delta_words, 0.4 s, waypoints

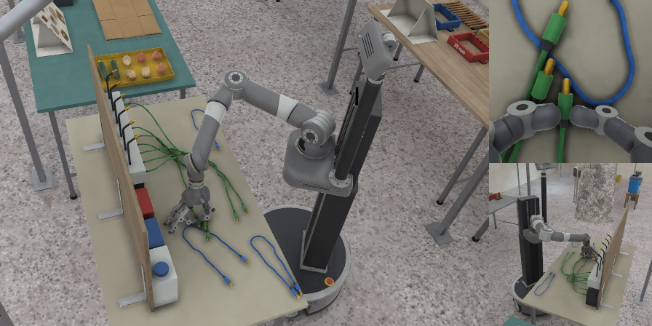R -51 1647 1181, 3 95 -32, -91 -11 -39, 7, tips 0 -22 157, 30 114 165, 0 9 160, -30 114 165. Base. Camera 2454, 7 73 68, 100 -9 0

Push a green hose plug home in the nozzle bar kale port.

R left 2 up 2 near 2 ccw 1 tipleft 1 close 7t500509497i500497502m500487493r500498502 B500500501
